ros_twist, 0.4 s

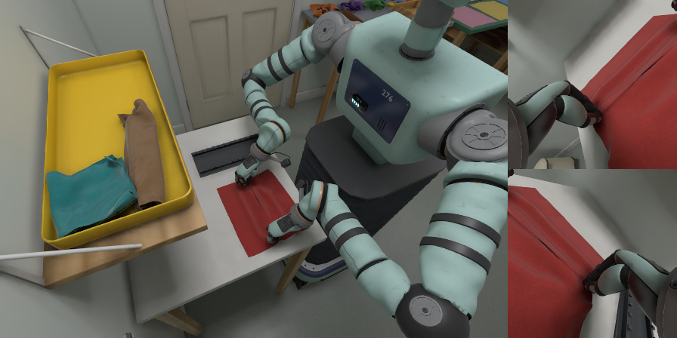R 401 -82 13, 0 4 -100, 100 4 0, 0, tips 9 36 104, 16 38 104, 4 41 105. L 395 115 14, -1 -4 -100, -100 -3 1, 0, tips 10 -34 104, 16 -36 103, 4 -42 105. Base. Camera 583 335 709, -26 -53 -80, -91 41 3

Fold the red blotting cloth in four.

right_twist: {linear: {x: -0.005, y: -0.002, z: 0.039}, angular: {x: 0.07, y: 0.14, z: 0.00}}
right_gripper: {position: 0.000}
right_thumb: {thumb_x: 0.000, thumb_y: 0.000, thumb_z: 0.000}
right_index: {index_x: 0.000, index_y: 0.000, index_z: 0.000}
right_middle: {middle_x: 0.000, middle_y: 0.000, middle_z: 0.000}
left_twist: {linear: {x: 0.005, y: 0.002, z: 0.036}, angular: {x: -0.04, y: 0.13, z: -0.10}}
left_gripper: {position: 0.000}
left_thumb: {thumb_x: 0.000, thumb_y: 0.000, thumb_z: 0.000}
left_index: {index_x: 0.000, index_y: 0.000, index_z: 0.000}
left_middle: {middle_x: 0.000, middle_y: 0.000, middle_z: 0.000}
cmd_vel: {linear: {x: 0.000, y: 0.000}, angular: {z: 0.000}}
